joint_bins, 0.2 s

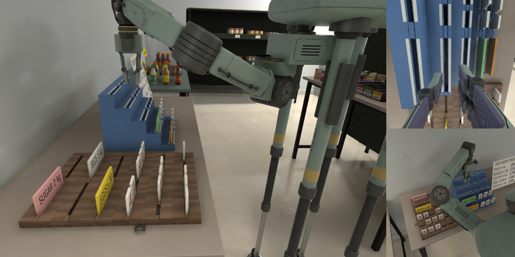R joints -42 111 71 93 67 107 31, 701 -79 226, 0 -1 -100, -100 0 0, 24. Torso joints 596. Base. Camera 540 790 400, -6 -92 -38, -100 6 3

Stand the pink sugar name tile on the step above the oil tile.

117 125 129 115 135 133 153 51 128 128 128 128
